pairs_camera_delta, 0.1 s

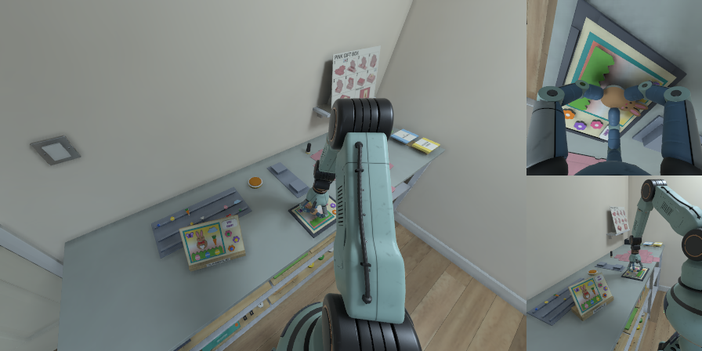R 231 166 902, 0 73 68, -56 -56 61, 32, tips 0 -25 132, 20 12 132, -20 11 132. Base. Camera 769, 0 -73 -68

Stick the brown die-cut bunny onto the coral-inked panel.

position x=-1 y=+3 z=+4 rotation rx=-1.0 ry=+0.0 rz=-0.7 grip=-15 thumb thumb_x=+0 thumb_y=+3 thumb_z=-2 index index_x=-3 index_y=-2 index_z=-2 middle middle_x=+3 middle_y=-2 middle_z=-2 | base forward=+0 left=+0 turn_left=+0.0
